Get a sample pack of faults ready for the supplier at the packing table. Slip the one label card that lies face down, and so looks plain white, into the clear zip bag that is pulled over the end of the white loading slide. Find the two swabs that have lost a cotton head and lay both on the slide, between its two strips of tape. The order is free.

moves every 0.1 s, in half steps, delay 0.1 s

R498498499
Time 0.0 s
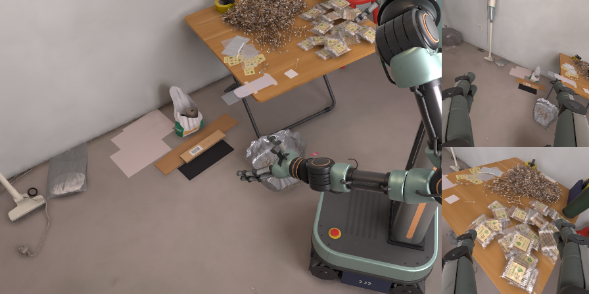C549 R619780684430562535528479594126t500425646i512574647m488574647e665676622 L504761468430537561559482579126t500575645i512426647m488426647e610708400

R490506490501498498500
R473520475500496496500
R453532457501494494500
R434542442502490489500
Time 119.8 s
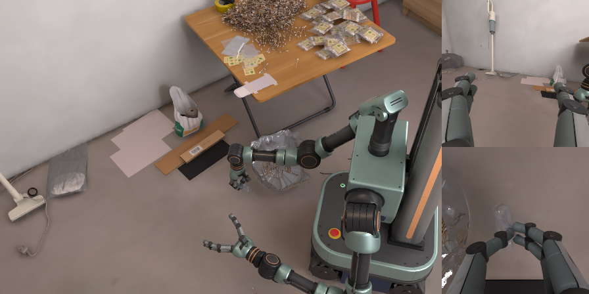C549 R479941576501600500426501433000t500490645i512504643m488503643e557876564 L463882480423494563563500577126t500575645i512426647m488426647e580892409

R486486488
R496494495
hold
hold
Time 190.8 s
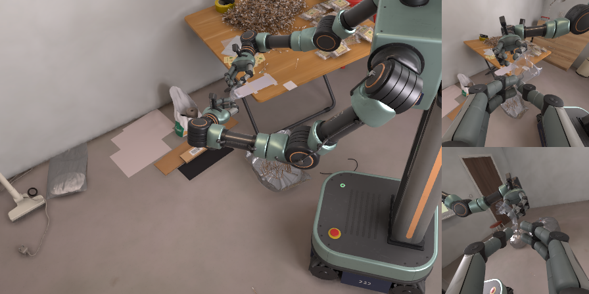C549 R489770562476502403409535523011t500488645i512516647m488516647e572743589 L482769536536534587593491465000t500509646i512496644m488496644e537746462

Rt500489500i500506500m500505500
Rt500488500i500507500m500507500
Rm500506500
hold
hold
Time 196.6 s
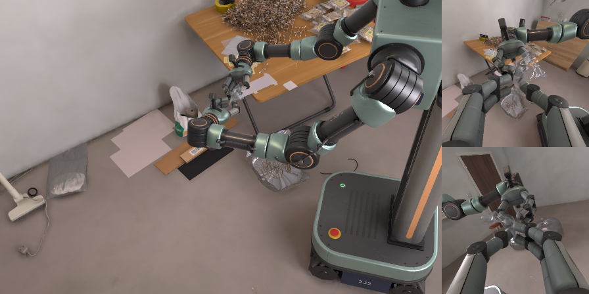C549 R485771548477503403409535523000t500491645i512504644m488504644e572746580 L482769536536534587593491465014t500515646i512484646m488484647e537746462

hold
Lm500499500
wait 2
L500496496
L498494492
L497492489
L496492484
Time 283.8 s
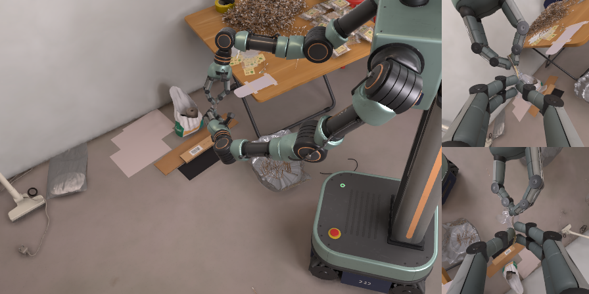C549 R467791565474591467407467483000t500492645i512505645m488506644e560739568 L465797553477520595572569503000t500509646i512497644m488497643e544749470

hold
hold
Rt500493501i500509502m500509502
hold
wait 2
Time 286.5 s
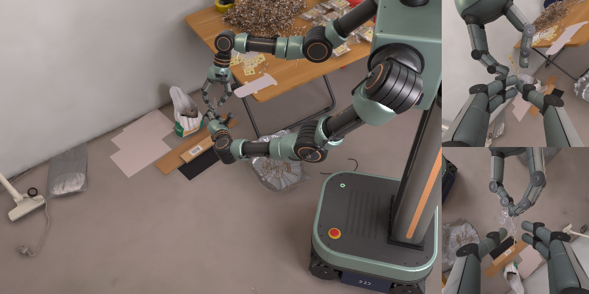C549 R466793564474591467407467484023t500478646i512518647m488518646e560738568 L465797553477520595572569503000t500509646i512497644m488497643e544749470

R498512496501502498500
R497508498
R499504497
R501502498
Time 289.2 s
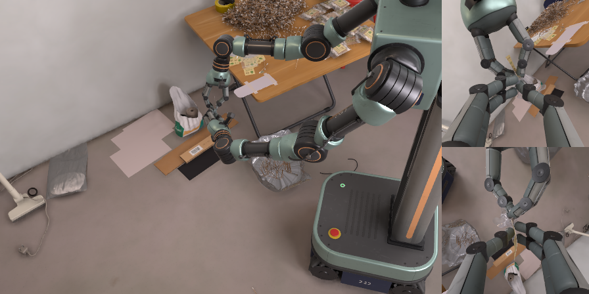C549 R465797563474591468407468485000t500491645i512506645m488506645e558737568 L465797553477520595572569503000t500509646i512497644m488497643e544749470

Rt500505498
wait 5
Li500495503m500495503
hold
hold
hold
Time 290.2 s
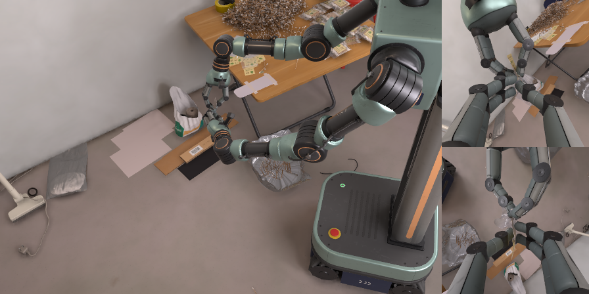C549 R465797563474591468407468485000t500492645i512506645m488506645e558737568 L465797553477520595572569503000t500508645i512493646m488493646e544749470

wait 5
L503496499
L502496497
L503496495
hold
L504498498
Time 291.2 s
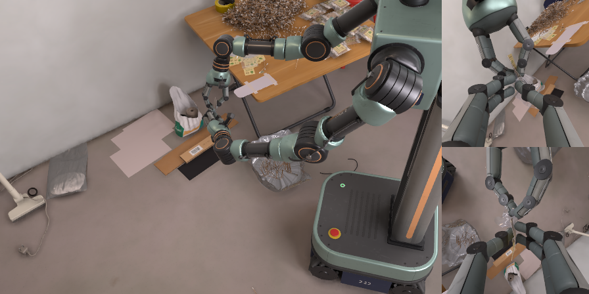C549 R465797563474591468407468485000t500492645i512506645m488506645e558737568 L465797552477520595572569503000t500507645i512492646m488492646e545749469

hold
hold
L501496498
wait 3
L502498497
hold
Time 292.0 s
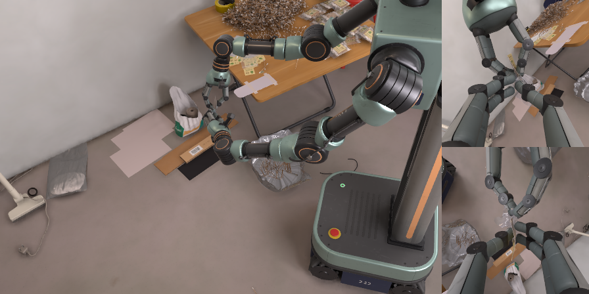C549 R465797563474591468407468485000t500492645i512506645m488506645e558737568 L465797552477520595572569503000t500507645i512492646m488492646e545749469

hold
hold
Li500506497m500506497
hold
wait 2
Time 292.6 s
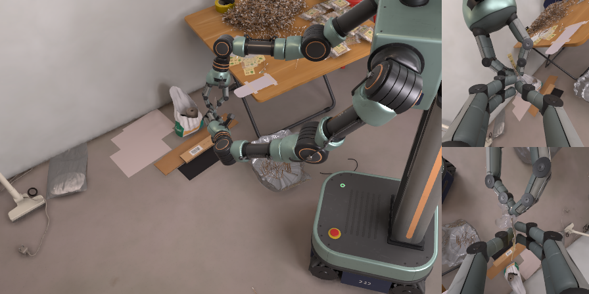C549 R465797563474591468407468485000t500492645i512506645m488506645e558737568 L465797551477520595572569503000t500508645i512495645m488495645e545750469

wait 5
Li500505496m500505496
hold
hold
hold
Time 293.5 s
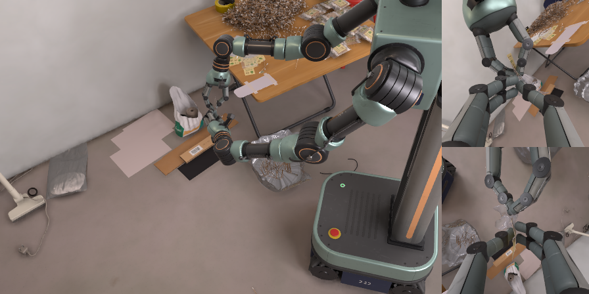C549 R465797563474591468407468485000t500492645i512506645m488506645e558737568 L465797551477520595572569503000t500509646i512497643m488498642e545750469

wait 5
Li500495504m500495504
hold
Li500495504m500495504
Lm500497502
hold
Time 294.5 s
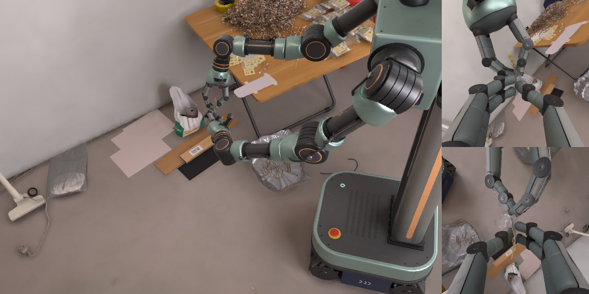C549 R465797563474591468407468485000t500492645i512506645m488506645e558737568 L465797551477520595572569503000t500508645i512493646m488494645e545750469

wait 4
Lt500512501i500492500m500492500
hold
Lt500511500i500492500m500491500
Li500493500m500493500
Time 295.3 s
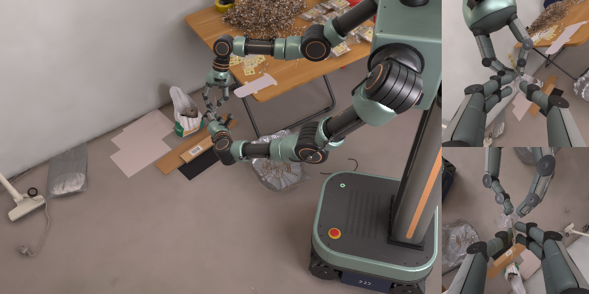C549 R465797563474591468407468485000t500492645i512506645m488506645e558737568 L465797551477520595572569503014t500517646i512486646m488486646e545750469

hold
hold
hold
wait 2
L505496487
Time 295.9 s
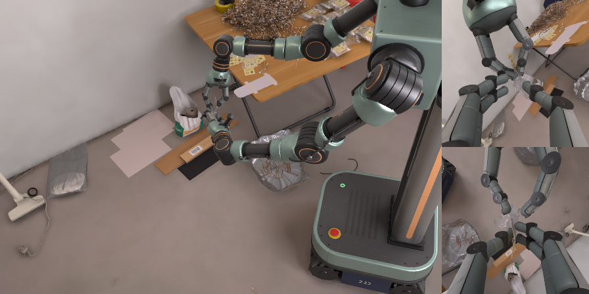C549 R465797563474591468407468485000t500492645i512506645m488506645e558737568 L465797551477520595572569503022t500520645i512481646m488481646e545750469

L509494475
L509492468
L505488471
L503486479
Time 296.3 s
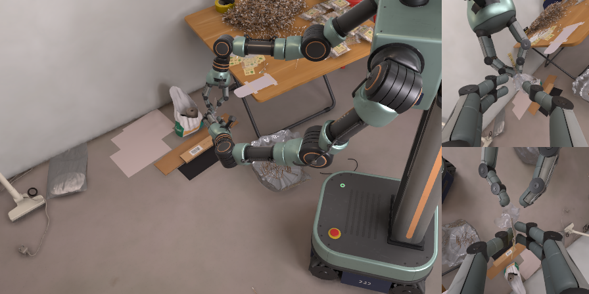C549 R465797563474591468407468485000t500492645i512506645m488506645e558737568 L466797547477520595572569503023t500520645i512481646m488481646e548752466

L501482487501500498500
L497478494501496491500
L491474499498492483500
L484468504499490474500
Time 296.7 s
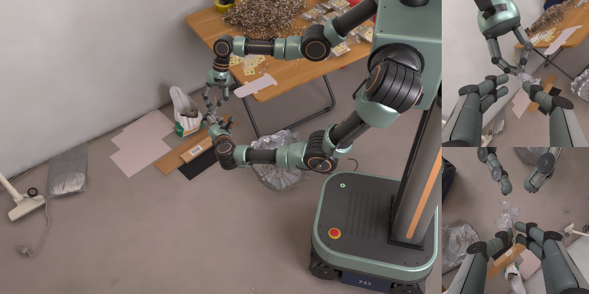C549 R465797563474591468406468485000t500492645i512506645m488506645e558737568 L466793544476521595574567504023t500520645i512481646m488481646e551754464

L480464507498486467500
L474458508497484461500
L472458509499482458500
L471460511499482458500
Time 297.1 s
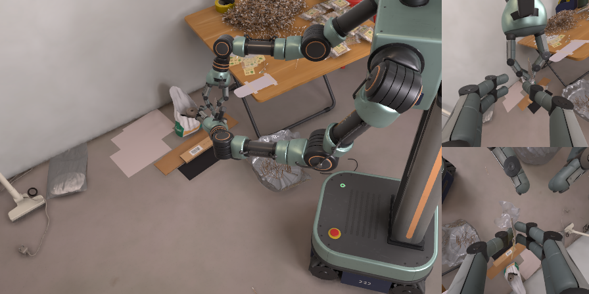C549 R465797563474591468407468485000t500492645i512506645m488506645e558737568 L461786545473528592587547511023t500520645i512481646m488481646e551754465

L474466508499484462500
L480472507498488471500
L486482504499492481500
L495488501501496491500
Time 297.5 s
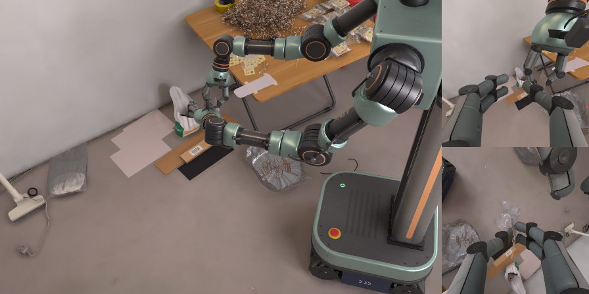C549 R464797563474591468407468485000t500492645i512506645m488506645e558737568 L455780547472537589595522521023t500520645i512481646m488481646e547751468

hold
hold
hold
Lt500516501
Lt500521502
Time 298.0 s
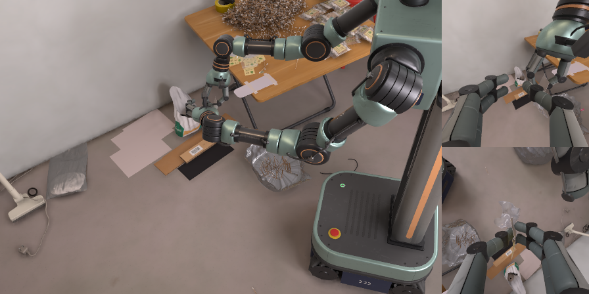C549 R465797563474591468407468485000t500492645i512506645m488506645e558737568 L454778547472537588596518523023t500520645i512481646m488481646e546750469

Lt500521501
Lt500514501
Lt500510501
Lt500507501
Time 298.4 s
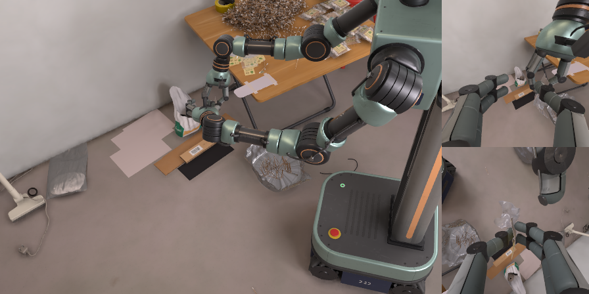C549 R465797563474591468407468485000t500492645i512506645m488506645e558737568 L454778547472537588596518523045t500543647i512481646m488481646e546750469

Lt500507501
Lt500507500
Lt500507500
Lt500506500
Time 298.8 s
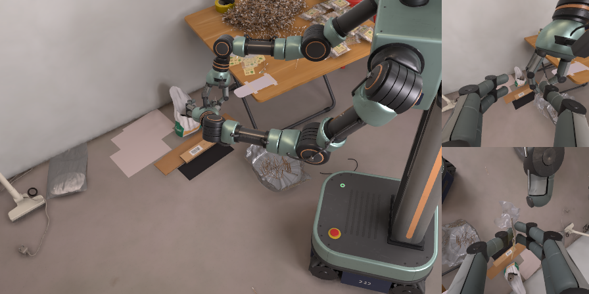C549 R465797563474591468407468485000t500492645i512506645m488506645e558737568 L454778547472537588596518523054t500552648i512481646m488481646e546750469

Lt500505500
Lt500505500
L502498501t500505500
L508500507498502499500t500505500
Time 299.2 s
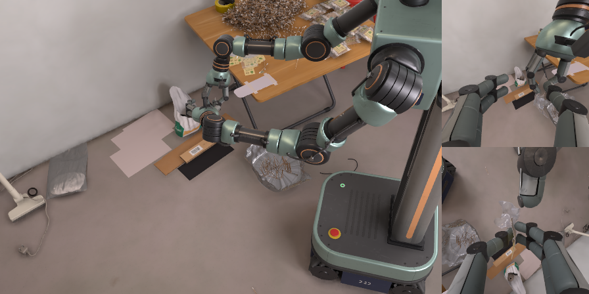C549 R465797563474591468407468485000t500492645i512506645m488506645e558737568 L454778547472537588596518523061t500558648i512481646m488481646e546750469

L514500512496506500500t500505500
L514502520496506500500t500505499
L512504523498504499500t500506499
L510504527498504499500t500506499
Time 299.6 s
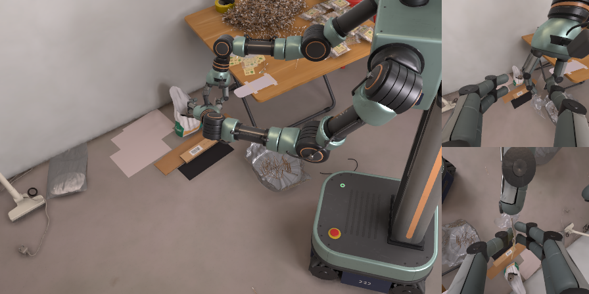C549 R465797563474591468407468485000t500492645i512506645m488506645e558737568 L456779550474540588596519520067t500565648i512481646m488481646e546750471

L507504527t500505499
L505504528t500506499
L500506528t500506498
L496506530t500506498
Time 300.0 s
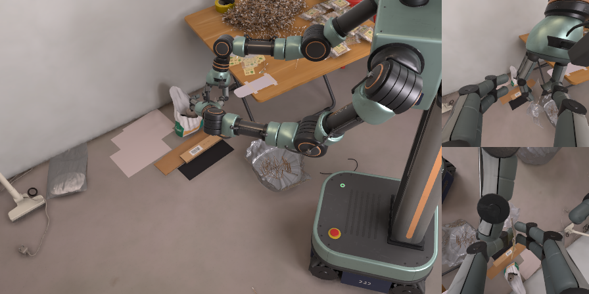C549 R465797563474591468407468485000t500492645i512506645m488506645e558737568 L457781556476540588597518518074t500572647i512481646m488481646e545748474

L495506529t500504498
L495504525t500503499
L496502519
hold
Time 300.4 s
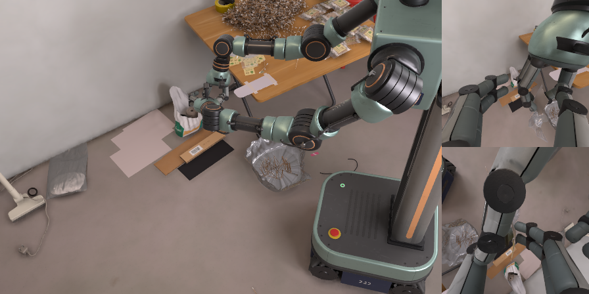C549 R465797564474591468407468485000t500492645i512506645m488506645e558737568 L456783562477541588597518517082t500580644i512481646m488481646e541744477

L502498508
hold
hold
Lt500497500
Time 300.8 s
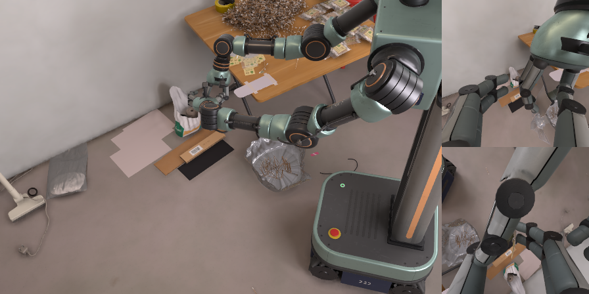C549 R465797564474591467407467484000t500492645i512506645m488506645e558737569 L455783563478541589597518516084t500582643i512481646m488481646e539743478

hold
Lt500492503
Lt500486505
Lt500484505
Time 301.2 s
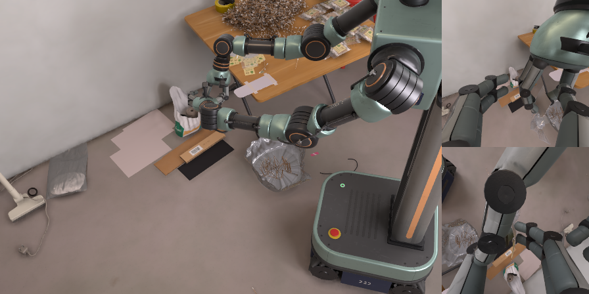C549 R465797564474591467407467484000t500492645i512506645m488506645e558737569 L455783563478541589597518516083t500581642i512481646m488481646e539742478

Lt500485505
Lt500485504
R502498497 Lt500487502
R503498499502502501500 Lt500490500
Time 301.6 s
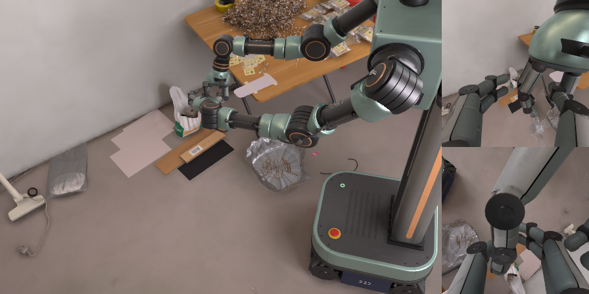C549 R465797563474591467407468485000t500492645i512506645m488506645e558736568 L455783563477541588597518517066t500564647i512481646m488481646e540742478

Lt500490500
Lt500490499
Lt500490499
Lt500490498
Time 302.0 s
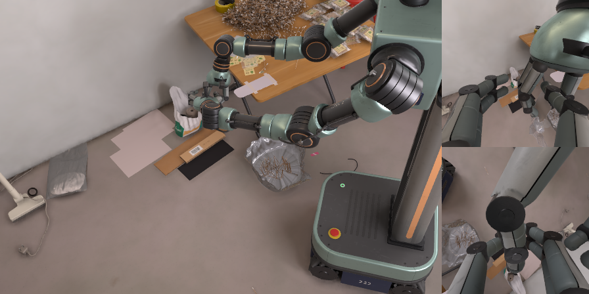C549 R465797563473591468407467485000t500492645i512506645m488506645e559737568 L455783563476540588597518518053t500551647i512481646m488481646e540743479

hold
Lt500496499
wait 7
Li500490500m500490500
Li500487502m500486502
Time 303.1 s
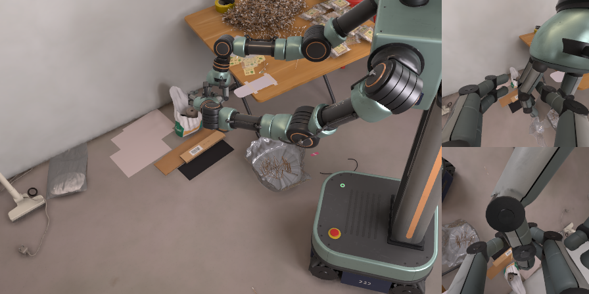C549 R465797563473591468407467485000t500492645i512506645m488506645e558737568 L455783563476540588597518518045t500542646i512481646m488481646e540743479

Li500486501m500486501
Li500487501m500486501
Li500488499m500488499
Li500488499m500488499
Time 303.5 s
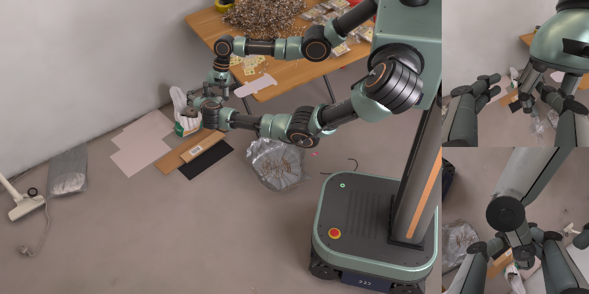C549 R465797563473591468407467485000t500492645i512506645m488506645e559737568 L455783563476540588597518518059t500542646i512466648m488466648e540743478

hold
hold
hold
hold
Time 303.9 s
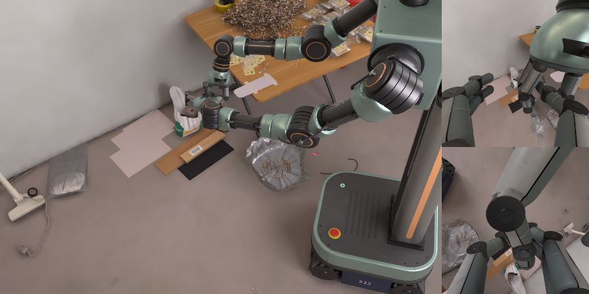C549 R465797563473591468407467485000t500492645i512506645m488506645e559737568 L455783563476540588597518518071t500542646i512455647m488454647e540743478

L506498501
L510500503
L512500503503500499500
L512500503
L511502502
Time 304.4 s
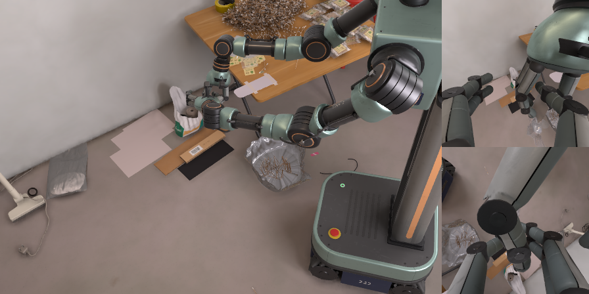C549 R465797563473591468407467485000t500492645i512506645m488506645e559737568 L457783564476540589597518518071t500542646i512455647m488454647e541744479

L509502501
L506502501
L504500500
hold
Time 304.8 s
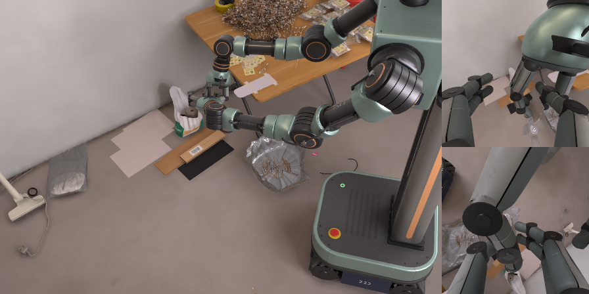C549 R465797563473591468407467485000t500492645i512506645m488506645e559737568 L458784564476540589597518518071t500542646i512455647m488454647e543744479

hold
L502500497
L500504496497500501500
hold
L499502497
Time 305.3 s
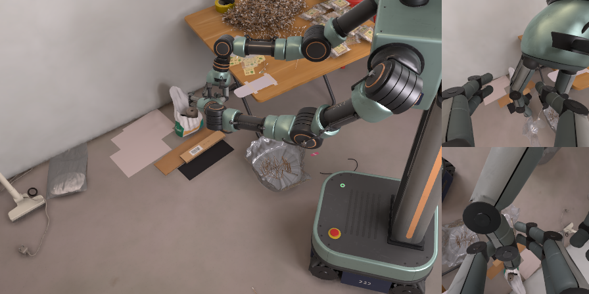C549 R465797563473591468407467485000t500492645i512507645m488506645e558737568 L458785564476540588597518518071t500543646i512455647m488454647e543744479

L499502497
L499502497
hold
hold
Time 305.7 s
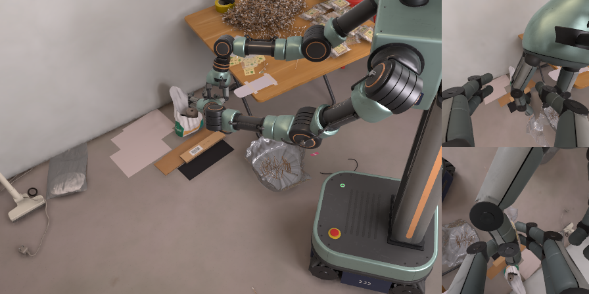C549 R465797563473591468407467485000t500492645i512507645m488506645e558737568 L458786564476541588597518518071t500543646i512455647m488454647e542744479

hold
L504492500
L506488501502500501500
L506488501
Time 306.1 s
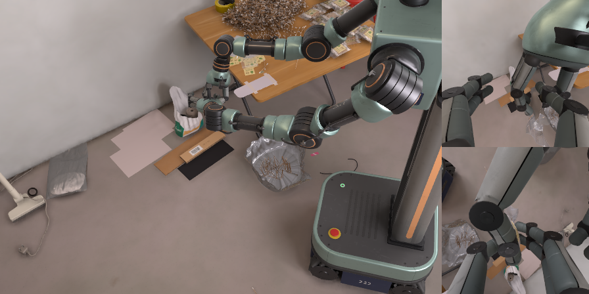C549 R465797563473591468407467485000t500492645i512507645m488506645e558737568 L458785564476540588597518518071t500543646i512455647m488454647e542744479

L506490501
hold
hold
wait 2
L503492486
